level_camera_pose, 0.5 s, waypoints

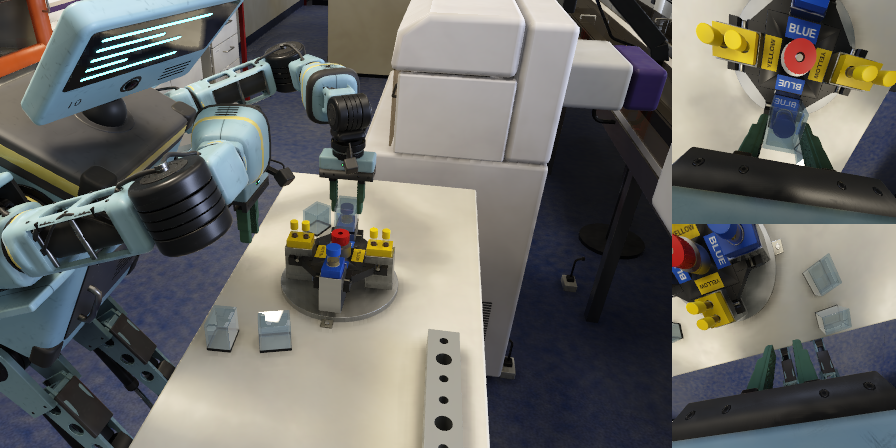R -155 553 884, 0 100 0, -24 0 -97, 25. L 31 584 1039, 1 100 -1, -98 1 19, 43. Base. Camera 727, 1 52 86, 100 -1 0
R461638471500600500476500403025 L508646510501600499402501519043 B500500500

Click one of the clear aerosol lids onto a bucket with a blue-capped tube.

R462638471500600500476500403025 L508644509501600499402501519033
